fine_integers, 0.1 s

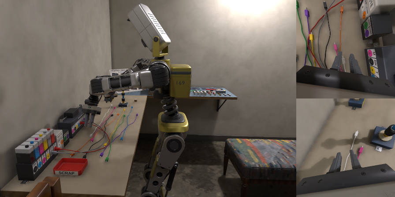R 483 -558 83, 33 -51 -79, -83 -55 1, 27. L 474 8 89, 14 40 -91, 94 -34 0, 24. Base. Camera 44 1190 579, 5 -96 -26, -100 -6 1
48325,-55792,8277,23879,-12769,8120,2657,47402,843,8853,-23266,-16358,-5128,2359,0,0,0

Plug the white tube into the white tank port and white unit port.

48056,-60926,7359,22675,-13988,8039,2658,46937,-1729,7752,-22107,-17689,-4966,2359,0,2,2
